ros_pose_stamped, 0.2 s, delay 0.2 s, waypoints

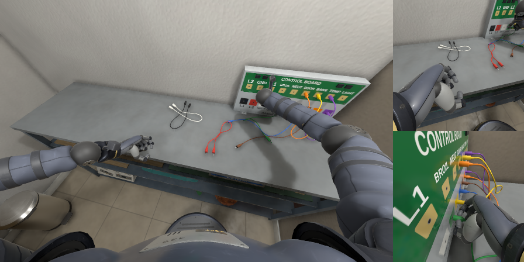R 688 -467 78, 57 -21 -80, -35 -94 0, 2, tips 16 34 106, 18 57 109, 7 45 62, -10 43 55, -22 42 50. L 410 182 91, -10 -57 -82, -98 18 0, 13, tips 17 -27 107, 17 -67 107, 7 -44 74, -10 -40 66, -22 -39 60. Base. Head -2 52. Camera 123 -2 596, 62 -2 -78, -3 -100 0
right_pose: {position: {x: 0.6881, y: -0.4669, z: 0.0777}, orientation: {x: 0.933, y: -0.167, z: 0.315, w: 0.055}}
right_gripper: {position: 0.0019}
right_thumb: {thumb_x: 0.0156, thumb_y: 0.0341, thumb_z: 0.1065}
right_index: {index_x: 0.0184, index_y: 0.0566, index_z: 0.1091}
right_middle: {middle_x: 0.0068, middle_y: 0.0454, middle_z: 0.0621}
right_ring: {ring_x: -0.0104, ring_y: 0.0433, ring_z: 0.0554}
right_little: {little_x: -0.0223, little_y: 0.0418, little_z: 0.0505}
left_pose: {position: {x: 0.4100, y: 0.1824, z: 0.0907}, orientation: {x: 0.612, y: -0.732, z: 0.194, w: 0.230}}
left_gripper: {position: 0.0130}
left_thumb: {thumb_x: 0.0168, thumb_y: -0.0273, thumb_z: 0.1067}
left_index: {index_x: 0.0173, index_y: -0.0671, index_z: 0.1072}
left_middle: {middle_x: 0.0065, middle_y: -0.0436, middle_z: 0.0740}
left_ring: {ring_x: -0.0100, ring_y: -0.0402, ring_z: 0.0662}
left_little: {little_x: -0.0216, little_y: -0.0392, little_z: 0.0597}
base: {forward: 0.0000, left: 0.0000, turn_left: 0.000}
head: {pan: -0.033, tilt: 0.903}

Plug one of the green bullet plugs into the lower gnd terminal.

right_pose: {position: {x: 0.6940, y: -0.4675, z: 0.0783}, orientation: {x: 0.934, y: -0.163, z: 0.312, w: 0.052}}
right_gripper: {position: 0.0000}
right_thumb: {thumb_x: 0.0196, thumb_y: 0.0501, thumb_z: 0.0975}
right_index: {index_x: 0.0225, index_y: 0.0406, index_z: 0.0981}
right_middle: {middle_x: 0.0068, middle_y: 0.0454, middle_z: 0.0629}
right_ring: {ring_x: -0.0098, ring_y: 0.0421, ring_z: 0.0565}
right_little: {little_x: -0.0219, little_y: 0.0417, little_z: 0.0504}
left_pose: {position: {x: 0.4117, y: 0.1812, z: 0.0904}, orientation: {x: 0.613, y: -0.731, z: 0.193, w: 0.230}}
left_gripper: {position: 0.0134}
left_thumb: {thumb_x: 0.0169, thumb_y: -0.0272, thumb_z: 0.1076}
left_index: {index_x: 0.0180, index_y: -0.0674, index_z: 0.1073}
left_middle: {middle_x: 0.0065, middle_y: -0.0436, middle_z: 0.0742}
left_ring: {ring_x: -0.0101, ring_y: -0.0404, ring_z: 0.0662}
left_little: {little_x: -0.0212, little_y: -0.0393, little_z: 0.0592}
base: {forward: 0.0001, left: 0.0000, turn_left: 0.000}
